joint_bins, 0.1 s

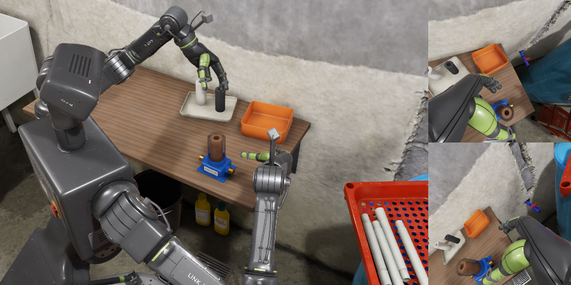R joints 34 60 -13 125 79 -66 90, 454 -176 225, 8 89 -44, 93 -23 -29, 96, tips 15 -8 124, 23 102 125, 6 103 125, -10 40 66, -21 39 60. L joints 81 34 -41 99 -97 102 -86, 483 85 289, -23 -69 -69, -85 -21 49, 83, tips 15 3 124, 24 -96 126, 6 -96 125, -10 -40 67, -21 -39 59. Torso joints 336. Base. Camera -158 -826 1063, 43 61 -67, 81 -58 -1

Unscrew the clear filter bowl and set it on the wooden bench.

135 116 115 118 126 128 108 253 128 128 128 128 128 128 128 128 128 128 128 128 128 128 128 134 123 119 129 123 133 120 220 128 128 128 128 128 128 128 128 128 128 128 128 128 128 128 128 128 128 128
